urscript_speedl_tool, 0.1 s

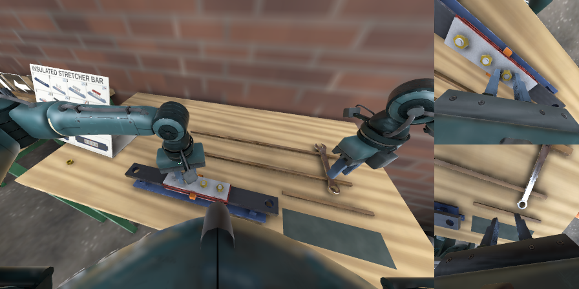R 330 332 220, 0 100 0, 97 0 25, 34. L -88 381 230, 0 100 0, -98 0 -20, 28. Base. Head 0 46. Camera 459, 0 72 70, 100 0 0

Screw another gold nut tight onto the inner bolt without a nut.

speedl(in_tool([0.000, 0.000, 0.000, 0.00, 0.00, 0.00]), a=5) # right
rq_move(176) # right
speedl(in_tool([0.000, 0.000, 0.000, -0.02, 0.01, -1.98]), a=5) # left
rq_move(190) # left
set_base([0.000, 0.000, 0.00])
set_head([0.00, 0.00])
